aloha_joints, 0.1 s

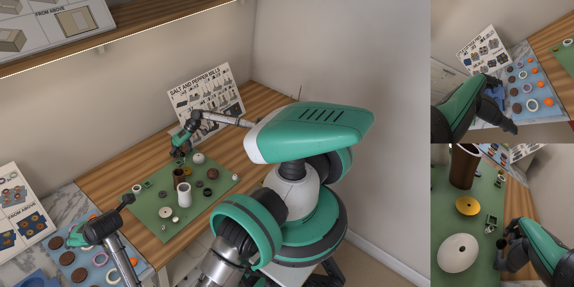R joints 76 18 -67 41 97 -65 -60, 645 -96 7, -1 -1 -100, 30 95 -1, 21, tips 16 22 107, 17 72 108, 6 44 74, -10 40 66, -22 39 60. L joints -4 55 55 126 63 -108 16, 342 480 239, 0 0 -100, -96 -26 0, 96, tips 15 12 123, 21 -106 124, 4 -106 125, -13 -107 122, -28 -104 102. Torso joints 265. Base. Camera -231 600 1037, 52 -55 -65, -73 -69 0
[-0.067, 0.962, 0.969, 2.205, 1.107, -1.878, 0.281, 1.00, 0.015, 0.012, 0.123, 0.021, -0.106, 0.124, 0.004, -0.106, 0.125, -0.013, -0.107, 0.122, -0.028, -0.104, 0.102, 1.326, 0.315, -1.173, 0.717, 1.690, -1.140, -1.051, 0.21, 0.016, 0.022, 0.107, 0.017, 0.072, 0.108, 0.006, 0.044, 0.074, -0.010, 0.040, 0.066, -0.022, 0.039, 0.060, 0.265, 0.000, 0.000, 0.000]

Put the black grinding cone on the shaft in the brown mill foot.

[-0.067, 0.962, 0.968, 2.205, 1.107, -1.878, 0.281, 1.00, 0.015, 0.012, 0.123, 0.021, -0.106, 0.124, 0.004, -0.106, 0.125, -0.013, -0.107, 0.122, -0.028, -0.104, 0.102, 1.318, 0.312, -1.171, 0.709, 1.689, -1.134, -1.059, 0.21, 0.017, 0.022, 0.106, 0.017, 0.072, 0.108, 0.007, 0.044, 0.075, -0.011, 0.040, 0.066, -0.022, 0.039, 0.060, 0.265, 0.000, 0.000, 0.000]
